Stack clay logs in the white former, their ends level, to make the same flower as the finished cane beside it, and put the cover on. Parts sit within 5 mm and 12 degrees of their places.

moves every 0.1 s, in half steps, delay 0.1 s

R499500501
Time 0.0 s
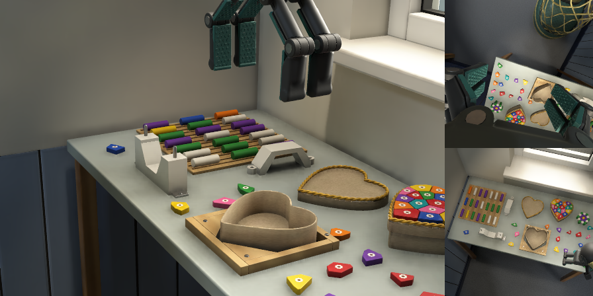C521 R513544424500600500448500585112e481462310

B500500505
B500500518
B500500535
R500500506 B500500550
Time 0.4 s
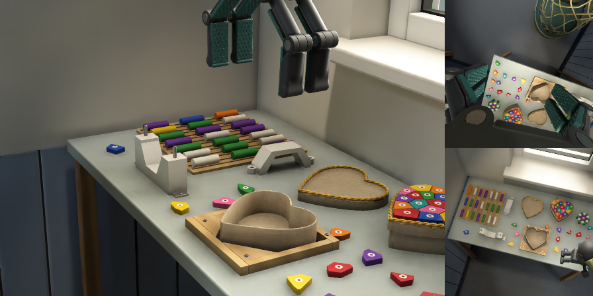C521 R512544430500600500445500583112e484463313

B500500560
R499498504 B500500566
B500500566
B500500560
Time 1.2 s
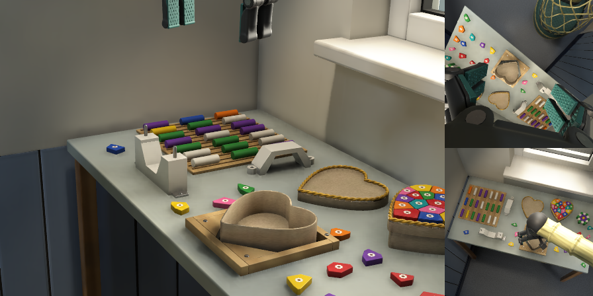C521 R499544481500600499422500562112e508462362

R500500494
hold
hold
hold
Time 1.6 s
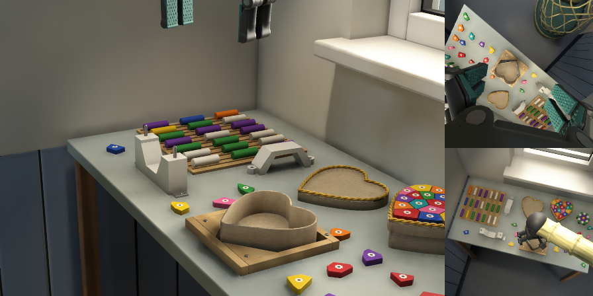C521 R499544481500600500421500562112e509462363

hold
R495508520497512503460
R490516543494528506460
R483528573492540509460
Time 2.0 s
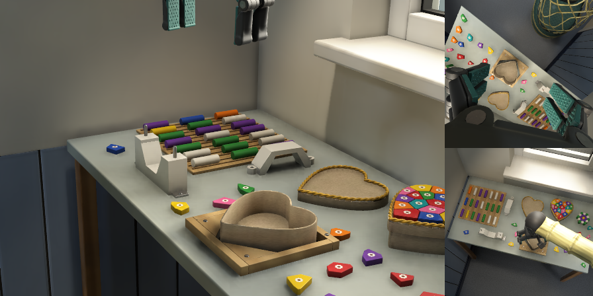C521 R499545483498600499426500567099e509461365

R481534590490548510471e499470620
R482540597490550513500e501484623
R485542597493552516500e500496616
R484542595496552516500e501506606
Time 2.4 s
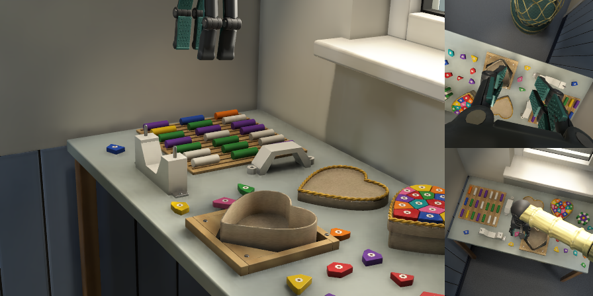C521 R495553502488599493453501588058e508455389

R484542595498552514500e502514596
R485542597499552516500e503520589
R487544595500552517500e503526581
R489546592502552516500e505530573
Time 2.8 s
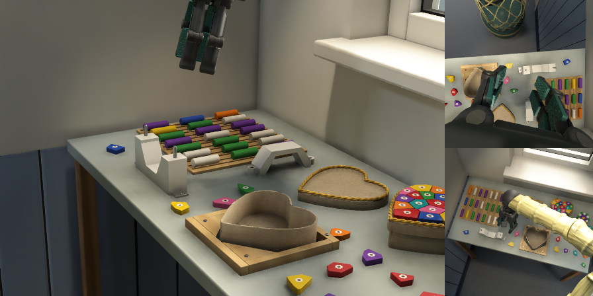C521 R492562523475597497490501599058e508457411

R491546591503554514500e504532565
R491548591505554515500
R491550588507552515500
R492552586510552515500
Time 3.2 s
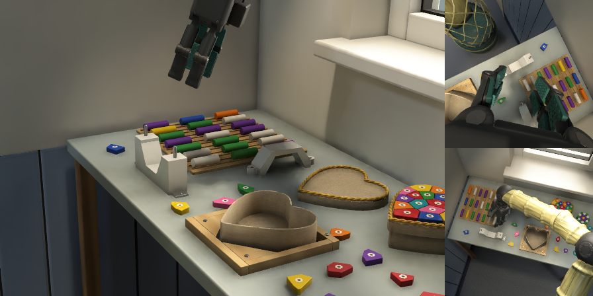C521 R489573542465593509529501596058e509464427

R493554585510552515500
R495558581512554514500e505538541
R495560575513554512500e504536537
R499562562514552511500e501528531
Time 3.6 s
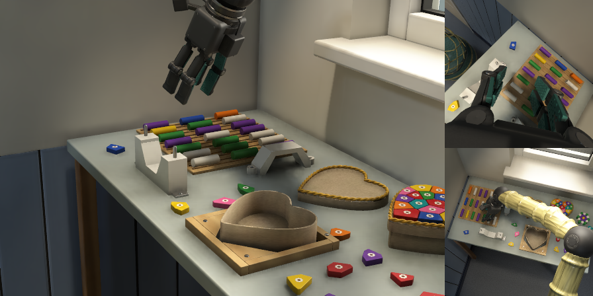C521 R487585560463588529563501578058e509471438

R500562550513550510500e498522528
R501550531513542507500
R503536514510532504500
R503518503507518501500
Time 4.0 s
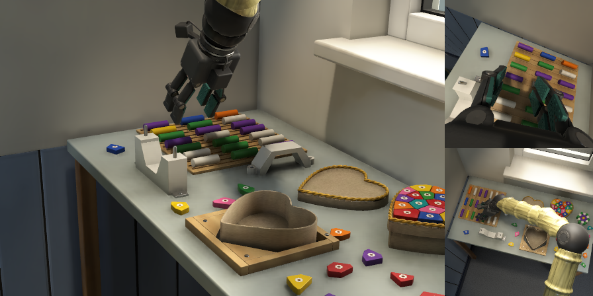C521 R487597570470583547585500553058e508477445

R500506500503506500500
R499500499
hold
hold
hold
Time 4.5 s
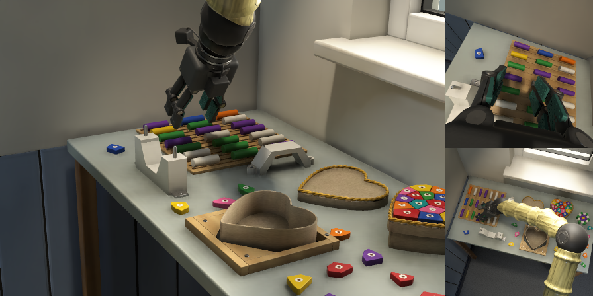C521 R487599570472582550587500549058e508476446

hold
R499498501
hold
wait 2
R493514502
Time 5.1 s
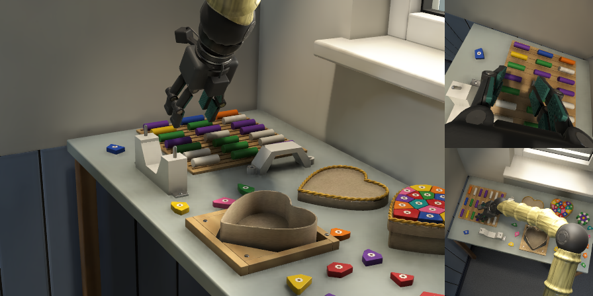C521 R487599570472582550587500549058e508476446

R487530502
R484536502
R484534502
R489532500
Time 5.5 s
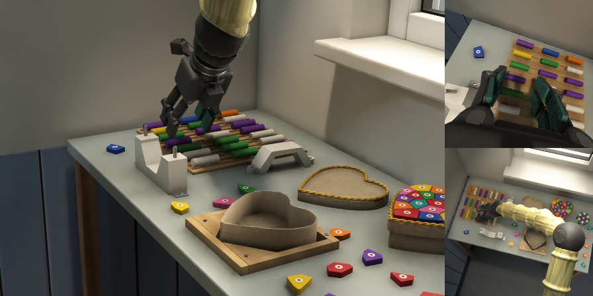C521 R485605570472582550587500549058e508479449

R496532499
R500528500
R500520500
R500508500
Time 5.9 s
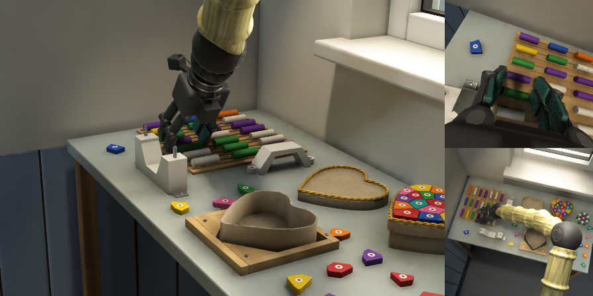C521 R484611570472582550587500549058e508483451

hold
hold
R499500501500500500490
hold
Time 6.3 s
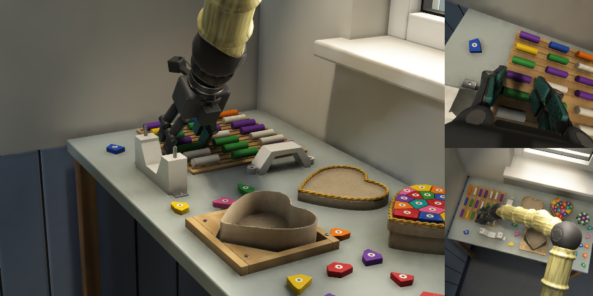C521 R484612570472582550587500549058e508483451

hold
hold
R500490500
R499472499
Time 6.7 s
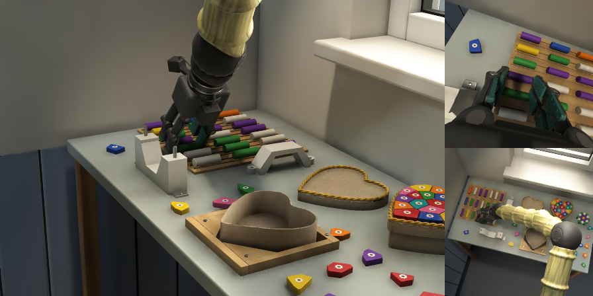C521 R484611570472582550587500549050e508484452

R496450490e498466476
R491430475
R488430455
R482444435
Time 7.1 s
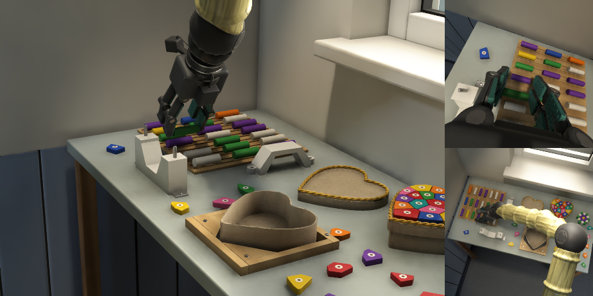C521 R483600566472582550587500549050e507476447

R477464423
R477478417
R477494417
R477506423
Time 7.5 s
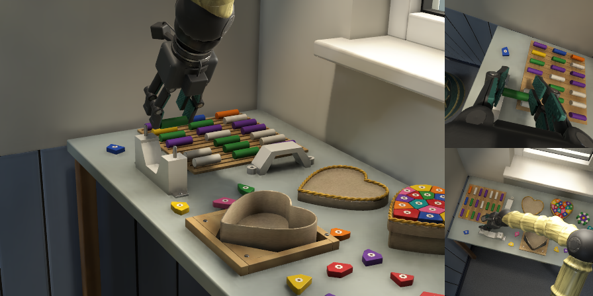C521 R478593550472582550587500549050e506464435

R482518441
R489526468
R495524487
hold
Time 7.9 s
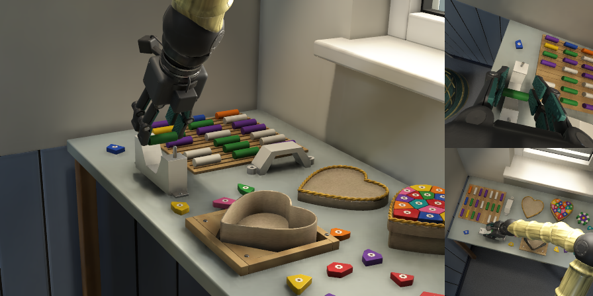C521 R475597539472582550587500549050e507461428

hold
hold
R500520500
R503540500
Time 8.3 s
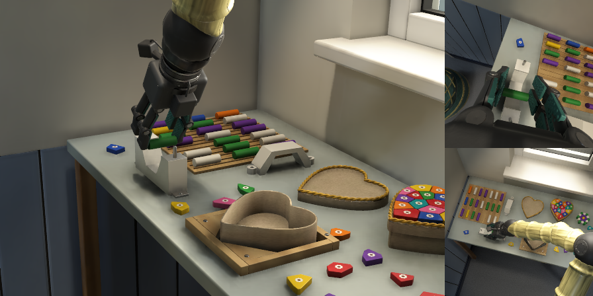C521 R475598539472582550587500549050e507462428

R503544500
R501534499
R500524497
R499516499500502500508
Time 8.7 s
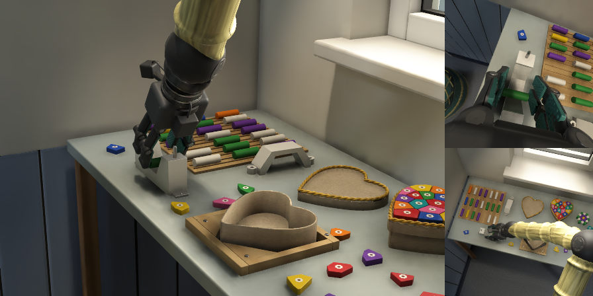C521 R476606539472582550587500549050e509468432

hold
R500500500
R500498500
R500496500
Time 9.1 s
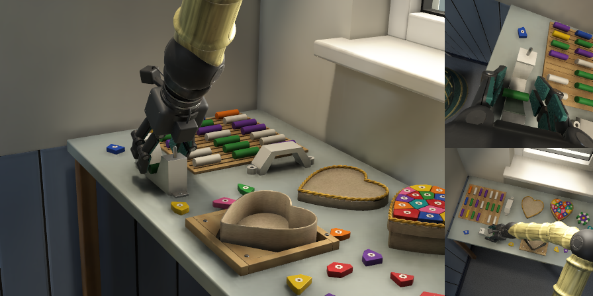C521 R476608539472582550588500548058e510469432

R500482500e501494487
R501468501e498486482
R514462514e497488486
R529468530
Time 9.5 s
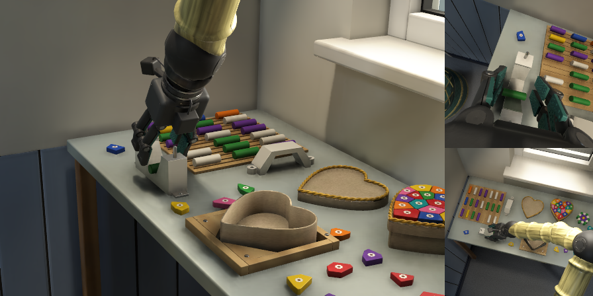C521 R476603539472582550588500548058e510467430

R545484546
R555500552
R554512551
R546516547
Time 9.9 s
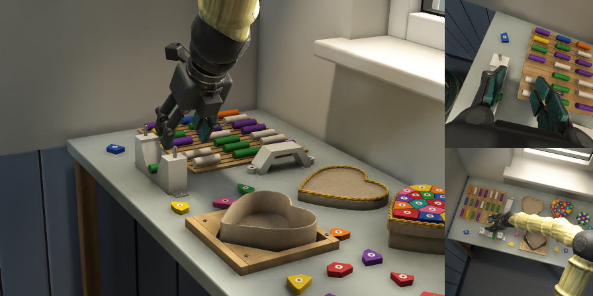C521 R486601549472582550587500548058e511470431

R532520530
R517520517
R507514507
hold
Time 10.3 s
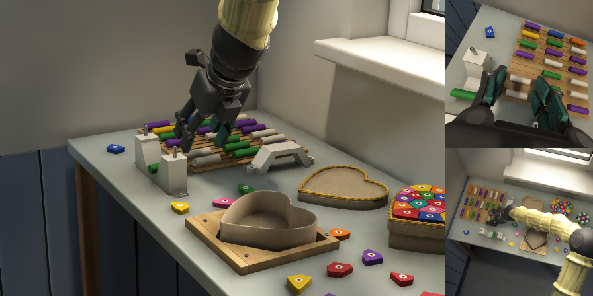C521 R493605555472582550587500548058e513478434

hold
hold
R501514501
R503528503501498499500
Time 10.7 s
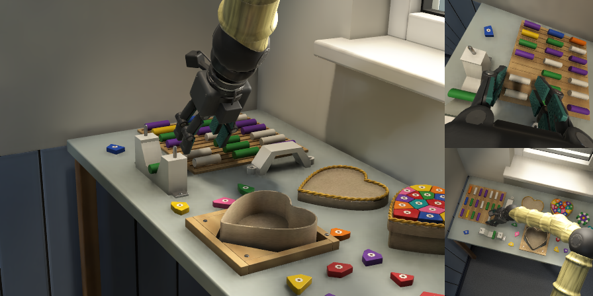C521 R493605555472582550588500548058e514478435

R503530503
R501520501
R499510501
R497502500
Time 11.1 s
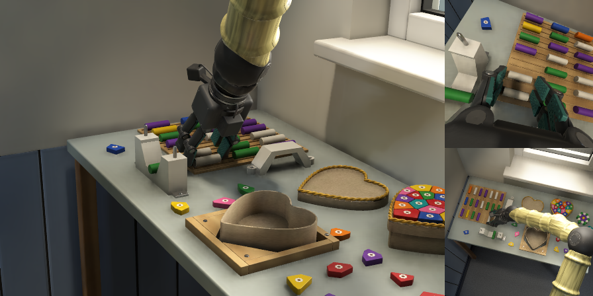C521 R493611555472582550587500549058e515482436

Re503502497
R500498500500500500491
hold
hold
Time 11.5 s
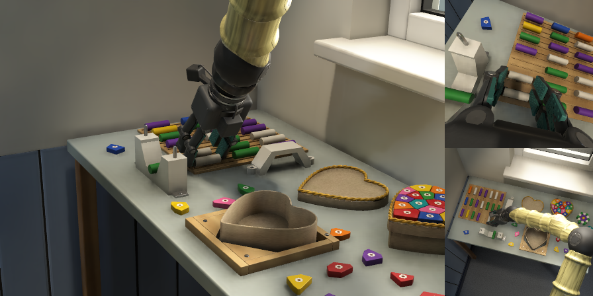C521 R493611555472582551587499549050e515483436

R499500501500500500497
R499496499
R497478497
R489458495500500500496
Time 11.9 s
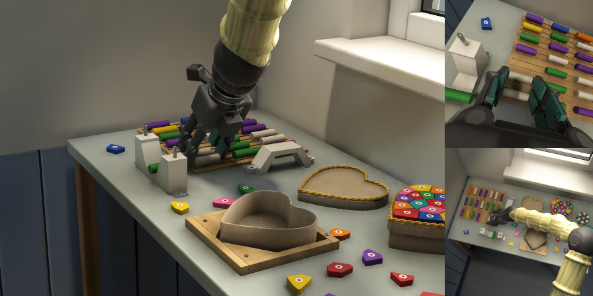C521 R493610555472582550587499549049e515483436

R463446478500500500509
R434452459
R422470451499502499500e470436488
R424490452e473452496
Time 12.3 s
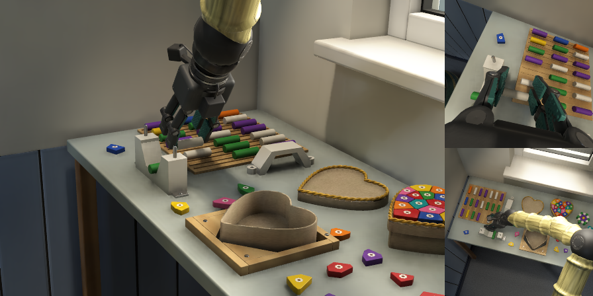C521 R484600549473582551587499549050e511472433

R445510464e483476506
R470520479e493494510
R487514493e502504507
Re501504501
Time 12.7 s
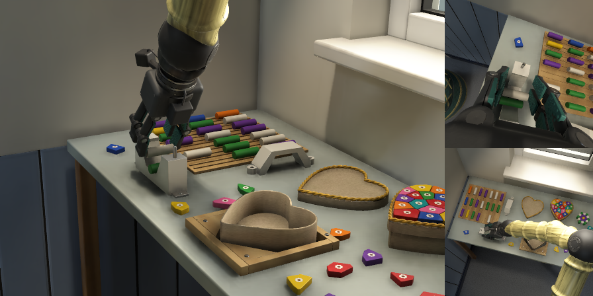C521 R474603542473582550588499548050e507465434

hold
R499500499
R500502500
R500516500
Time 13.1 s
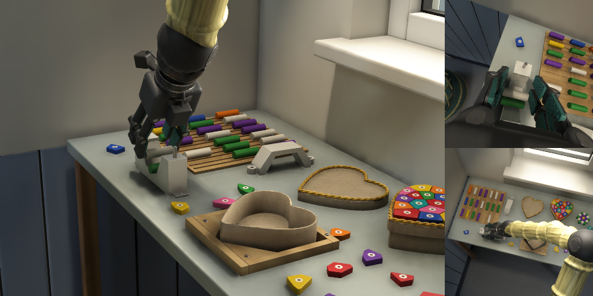C521 R473603542473582550588499548050e507466434

R500528500501500501500
R501526499
R503516497500500500510
R500504497500500500508
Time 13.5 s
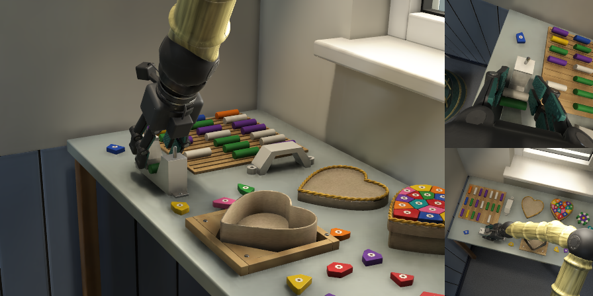C521 R474607542472581551588500548050e509469435

hold
hold
R500496500
R499478499
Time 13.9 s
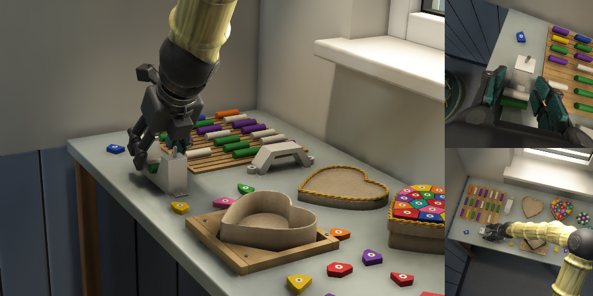C521 R474608542472582551588500548058e509470435

R501458501
R524452515
R550460531
R573480545
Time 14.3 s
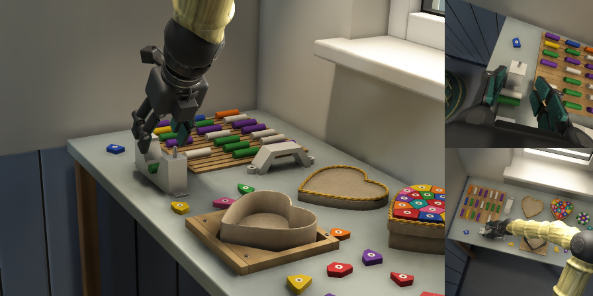C521 R477600544472582551588499548058e508466432

R588496553
R590504556
R590506556e524556512
R583514552e522558515
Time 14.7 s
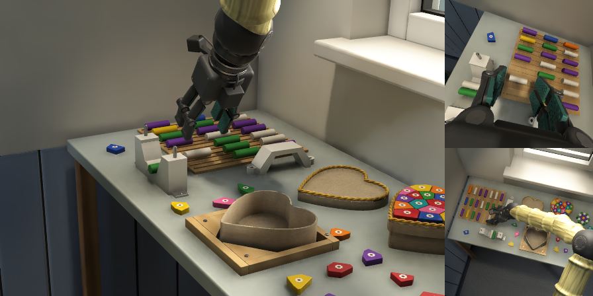C521 R496599555472582550587500549058e513474431

R573522545e517556519
R550528531e512548520
R529526519e506532514
R509516508e503516508
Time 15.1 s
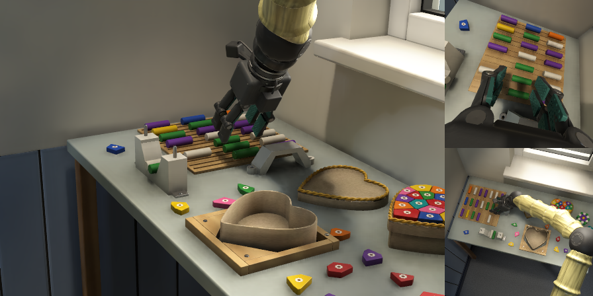C521 R509604564472582550587500549058e517486435

R501504501e501504501
Re500498500
hold
R499500501
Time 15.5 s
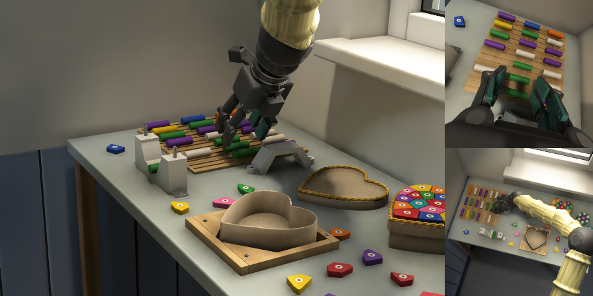C521 R510605564472581551588500548058e517488436

R500502503499500499500
R502506507
R502516507
R500528503
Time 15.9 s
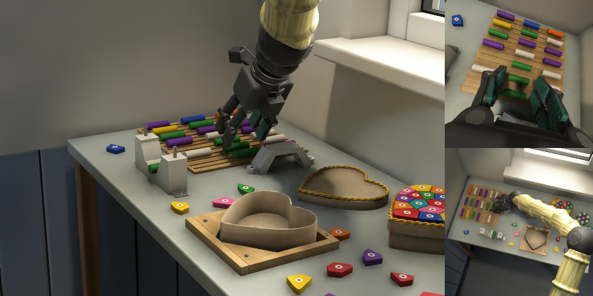C521 R510606565473582550588500548058e517488438

R500528500
R499520499
R500508500e504512498
R500502500
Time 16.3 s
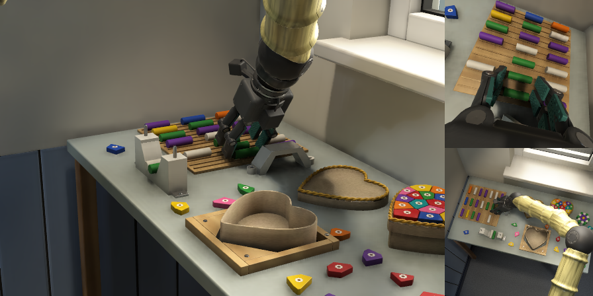C521 R510611565472582550588500548058e517492439

hold
R500500500500500500491
hold
hold
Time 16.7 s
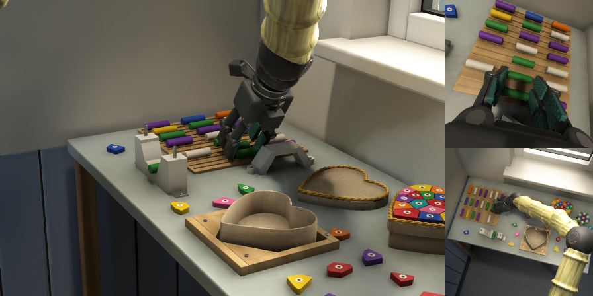C521 R511611565472582550588500548050e518493439

R497498500500500500497
hold
hold
R500496500500500500496
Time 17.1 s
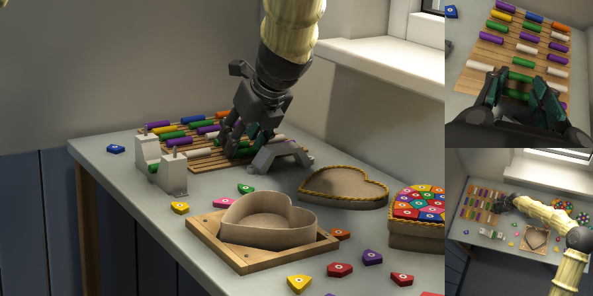C521 R510611565472582550588500548049e518493439

R499478499500500500509
R493454496
R467436485
R439432472
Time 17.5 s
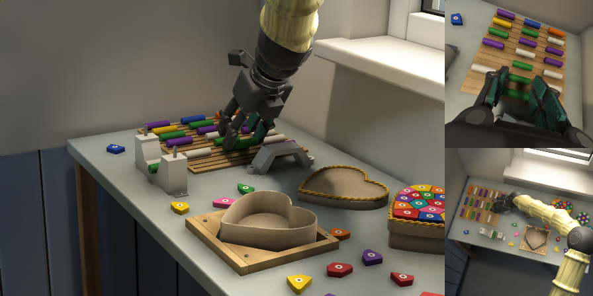C521 R510605564473582551588500548050e517489437

R417448462e477426478
R407472455e477436484
R404492453e474446495
R403502454e472450503
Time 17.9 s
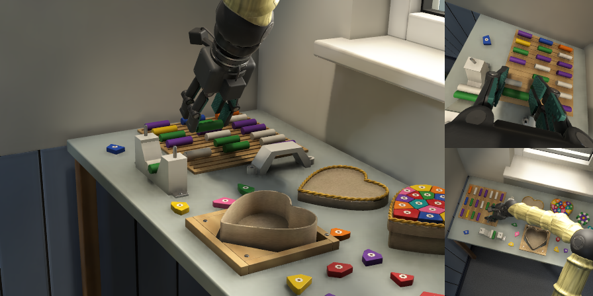C521 R492596556473582551588499548050e512474433

R408514457e473460511
R420522462e476472519
R447530474499500501500e486492520
R474530486e496506516
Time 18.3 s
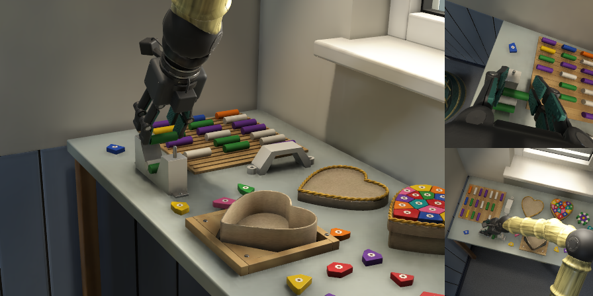C521 R474599547473582551588499548050e506465435

R490520493e503510508
Re503504503
R499498501
hold
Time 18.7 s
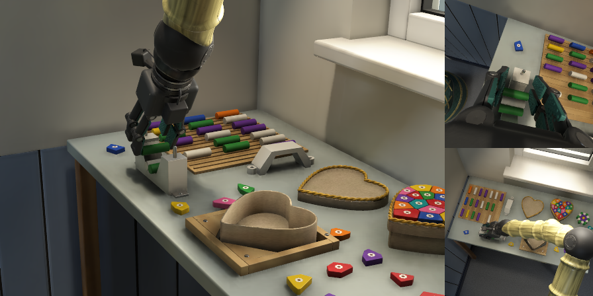C521 R472603545472582550588500548050e506465438

hold
hold
R501516499
R503528497
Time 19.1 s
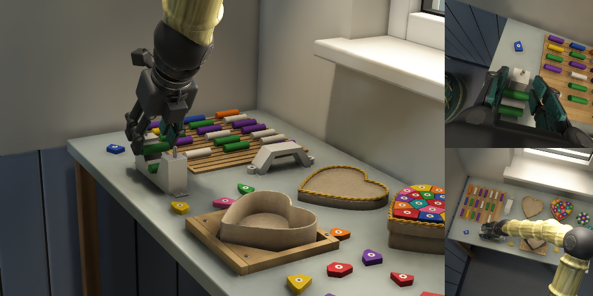C521 R472603546472582550588500548050e506465438

R504528498
R504516498501500499510
R499506499501500499508
hold
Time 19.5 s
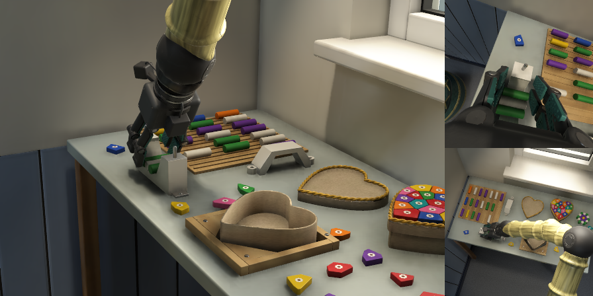C521 R472608545473582551588500548059e507469439

hold
R500496500
R500480500
R503460503
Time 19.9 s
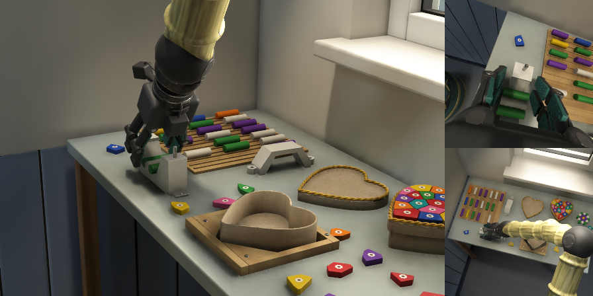C521 R472607545473582551588499548058e507469439

R516446518e495478479
R533444537e501490482
R552464553e508514497
R561490561e516536512
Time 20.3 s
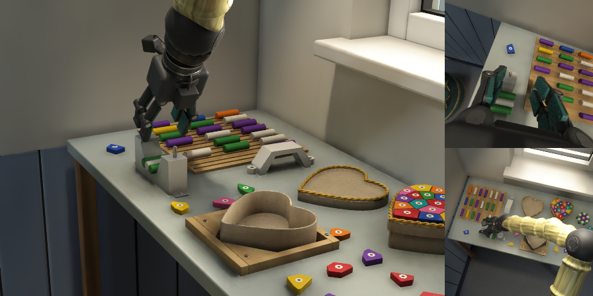C521 R477597551473582551588499548058e506465436

R555520555e519552524
R542540546e518556528
R525544526e513546524
R509534511e509530514
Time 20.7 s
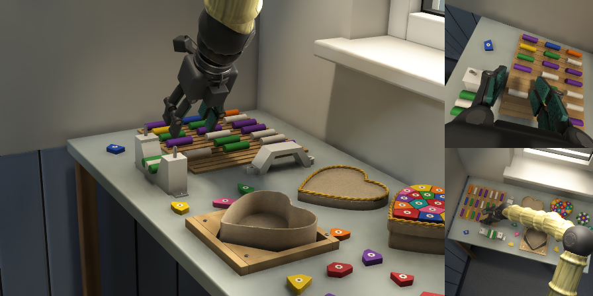C521 R488602562472582550588500548058e510474440

R501518501e504514507
Re500504503
hold
hold
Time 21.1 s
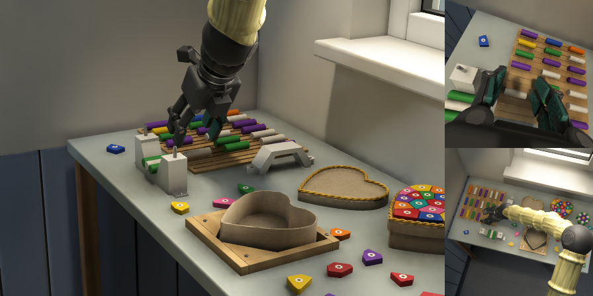C521 R489605562473582551588499548058e511478442

R500516503
R500532506497498500500
R500534506
R500522503500498500500
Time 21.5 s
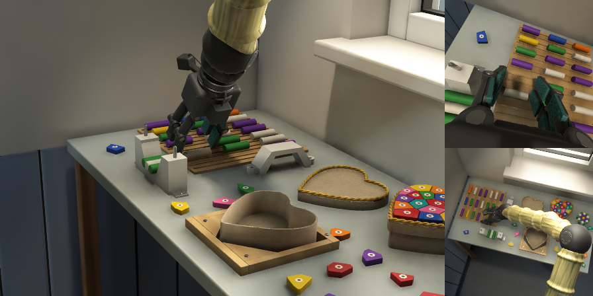C521 R489609563472582550587500549058e511481443

R499510499
hold
hold
R499500501500500500491
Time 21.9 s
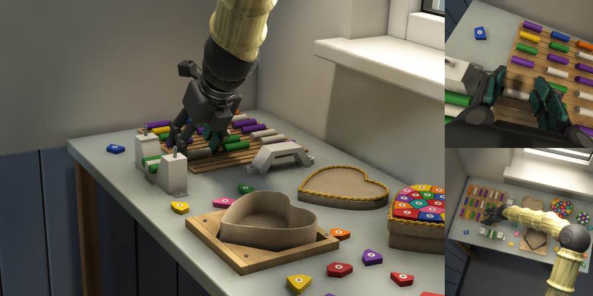C521 R489612563472582550587500549058e512483444

hold
hold
hold
R500498500500500500497
